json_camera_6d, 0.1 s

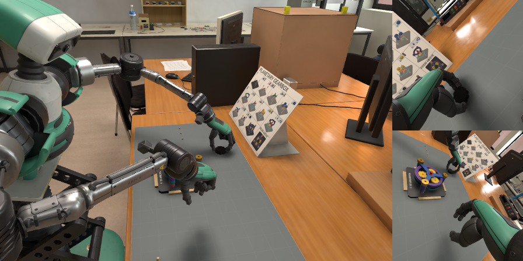R -6 177 743, -2 87 49, 57 -40 72, 33, tips 14 23 124, 24 71 125, 7 71 125, -10 40 66, -22 39 59. L 104 74 1135, -1 87 49, -99 -6 9, 39, tips 15 -18 124, 24 -72 125, 6 -72 125, -10 -40 66, -21 -39 60. Base. Camera 1377, 2 -87 -49
{"right": {"position": [-0.006, 0.177, 0.743], "rotation": [-0.820, -0.295, 0.490, 0.572, -0.396, 0.719], "gripper": 0.033, "thumb": [0.014, 0.023, 0.124], "index": [0.024, 0.071, 0.125], "middle": [0.007, 0.071, 0.125], "ring": [-0.010, 0.040, 0.066], "little": [-0.022, 0.039, 0.059]}, "left": {"position": [0.104, 0.074, 1.135], "rotation": [-0.109, 0.483, -0.869, -0.994, -0.065, 0.089], "gripper": 0.039, "thumb": [0.015, -0.018, 0.124], "index": [0.024, -0.072, 0.125], "middle": [0.006, -0.072, 0.125], "ring": [-0.010, -0.040, 0.066], "little": [-0.021, -0.039, 0.060]}, "base": [0.000, 0.000, 0.000]}

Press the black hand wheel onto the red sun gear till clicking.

{"right": {"position": [-0.006, 0.177, 0.743], "rotation": [-0.820, -0.295, 0.490, 0.572, -0.396, 0.719], "gripper": 0.033, "thumb": [0.014, 0.023, 0.124], "index": [0.024, 0.071, 0.125], "middle": [0.006, 0.071, 0.125], "ring": [-0.010, 0.040, 0.065], "little": [-0.021, 0.039, 0.060]}, "left": {"position": [0.104, 0.074, 1.135], "rotation": [-0.109, 0.483, -0.869, -0.994, -0.064, 0.089], "gripper": 0.024, "thumb": [0.015, -0.017, 0.124], "index": [0.024, -0.067, 0.125], "middle": [0.006, -0.067, 0.125], "ring": [-0.010, -0.040, 0.066], "little": [-0.021, -0.039, 0.060]}, "base": [0.000, 0.000, 0.000]}
